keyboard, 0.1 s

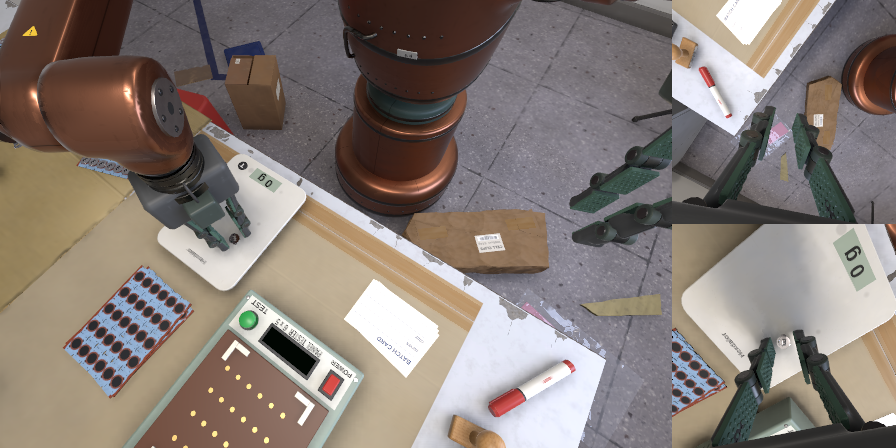R -177 460 196, 0 100 1, 81 0 59, 28. L 252 281 136, -4 100 3, 21 -2 98, 26. Camera 1247, -2 91 42, 100 2 0

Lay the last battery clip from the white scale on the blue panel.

-
